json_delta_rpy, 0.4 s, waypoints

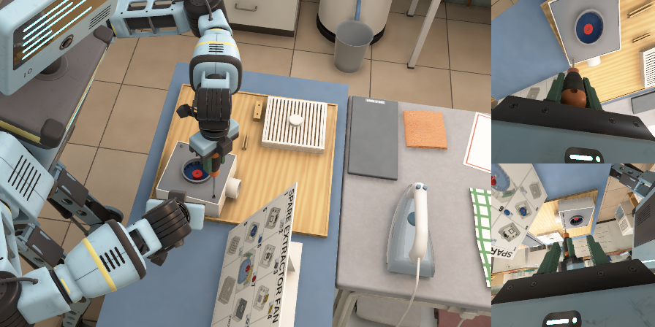R 444 -186 301, -8 67 -74, -99 -11 1, 50. L 469 0 224, 0 1 -100, 56 83 0, 33. Base. Camera 686 -894 1434, -9 60 -80, 98 21 4

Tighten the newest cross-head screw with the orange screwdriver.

{"right": {"position": {"x": -0.5, "y": -0.2, "z": 0.2}}, "left": {"position": {"x": 0.8, "y": 0.5, "z": 2.3}, "rotation": {"roll": 0.0, "pitch": -0.2, "yaw": 48.6}, "grip": 0.00}, "base": {"forward": 0.1, "left": -0.1, "turn_left": 0.0}}
